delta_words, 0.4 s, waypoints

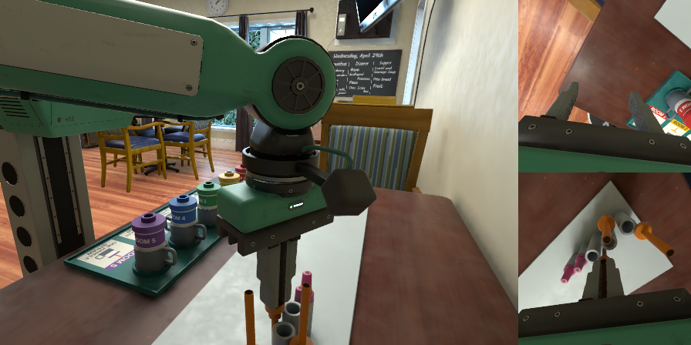R 22 207 260, 1 100 1, -81 1 -59, 7. L 21 166 1040, 0 100 0, 0 0 -100, 72. Base. Camera 326, 1 28 96, 100 -2 0

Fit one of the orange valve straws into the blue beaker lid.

R left 1 up 14 close 1 L right 0 tipaway 0 B500500500
